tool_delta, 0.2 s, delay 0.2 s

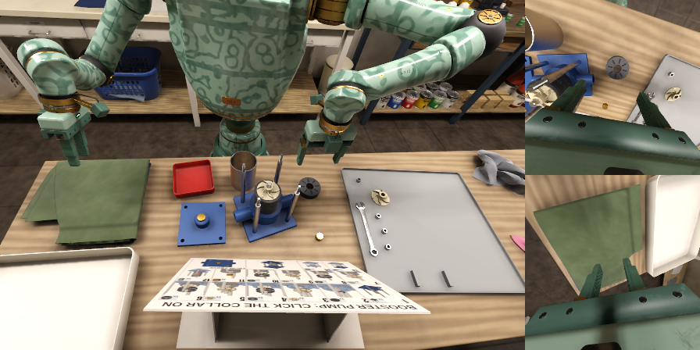R -413 488 387, -7 94 -33, 11 -33 -94, 38. L 190 492 420, 0 100 0, 99 0 12, 92. Base. Camera 660, 6 81 59, 100 -8 0

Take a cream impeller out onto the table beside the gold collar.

R500500500 L469430450499501486441 B500500500
